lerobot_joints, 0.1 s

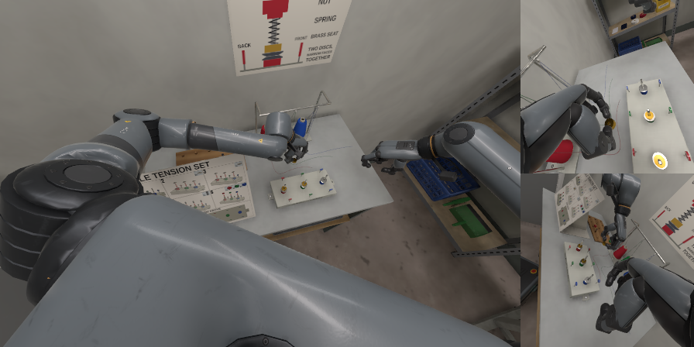R joints 35 68 -42 104 102 -62 -52, 531 -229 222, -1 -1 -100, 15 99 -1, 19, tips 17 22 107, 26 71 109, 6 44 75, -13 40 66. L joints 43 49 -71 111 38 -55 53, 509 39 153, -18 -4 -98, -87 46 14, 5, tips 17 -30 108, 25 -58 109, 6 -45 63, -13 -42 57. Torso joints 856. Base. Head 22 62. Camera 110 24 742, 44 17 -88, 37 -93 0
{"right_j1.pos": 34.7, "right_j2.pos": 68.4, "right_j3.pos": -41.5, "right_j4.pos": 103.7, "right_j5.pos": 102.0, "right_j6.pos": -62.1, "right_j7.pos": -52.3, "right_grip.pos": 20, "right_thumb_x.pos": 17.2, "right_thumb_y.pos": 21.7, "right_thumb_z.pos": 107.3, "right_index_x.pos": 26.2, "right_index_y.pos": 70.9, "right_index_z.pos": 109.1, "right_middle_x.pos": 5.6, "right_middle_y.pos": 43.9, "right_middle_z.pos": 74.5, "right_ring_x.pos": -13.1, "right_ring_y.pos": 40.3, "right_ring_z.pos": 66.3, "left_j1.pos": 43.3, "left_j2.pos": 48.8, "left_j3.pos": -71.0, "left_j4.pos": 111.3, "left_j5.pos": 38.2, "left_j6.pos": -55.1, "left_j7.pos": 52.6, "left_grip.pos": 6, "left_thumb_x.pos": 16.6, "left_thumb_y.pos": -29.5, "left_thumb_z.pos": 107.9, "left_index_x.pos": 24.9, "left_index_y.pos": -57.8, "left_index_z.pos": 109.1, "left_middle_x.pos": 5.6, "left_middle_y.pos": -45.0, "left_middle_z.pos": 63.2, "left_ring_x.pos": -13.5, "left_ring_y.pos": -41.9, "left_ring_z.pos": 56.7, "t1.pos": 856.3, "forward.pos": 0.0, "left.pos": 0.0, "turn_left.pos": 0.0, "pan.pos": 21.7, "tilt.pos": 62.0}

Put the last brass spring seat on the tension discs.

{"right_j1.pos": 34.7, "right_j2.pos": 68.5, "right_j3.pos": -41.5, "right_j4.pos": 103.7, "right_j5.pos": 102.1, "right_j6.pos": -62.1, "right_j7.pos": -52.3, "right_grip.pos": 20, "right_thumb_x.pos": 17.2, "right_thumb_y.pos": 21.1, "right_thumb_z.pos": 107.4, "right_index_x.pos": 26.5, "right_index_y.pos": 70.9, "right_index_z.pos": 109.0, "right_middle_x.pos": 5.6, "right_middle_y.pos": 43.9, "right_middle_z.pos": 74.4, "right_ring_x.pos": -13.2, "right_ring_y.pos": 40.5, "right_ring_z.pos": 66.2, "left_j1.pos": 45.4, "left_j2.pos": 39.4, "left_j3.pos": -73.0, "left_j4.pos": 107.3, "left_j5.pos": 28.6, "left_j6.pos": -61.5, "left_j7.pos": 63.4, "left_grip.pos": 0, "left_thumb_x.pos": 18.1, "left_thumb_y.pos": -35.6, "left_thumb_z.pos": 105.7, "left_index_x.pos": 25.0, "left_index_y.pos": -52.0, "left_index_z.pos": 106.2, "left_middle_x.pos": 5.6, "left_middle_y.pos": -45.1, "left_middle_z.pos": 63.3, "left_ring_x.pos": -13.4, "left_ring_y.pos": -41.9, "left_ring_z.pos": 56.6, "t1.pos": 855.9, "forward.pos": 0.0, "left.pos": 0.0, "turn_left.pos": 0.0, "pan.pos": 21.7, "tilt.pos": 62.0}
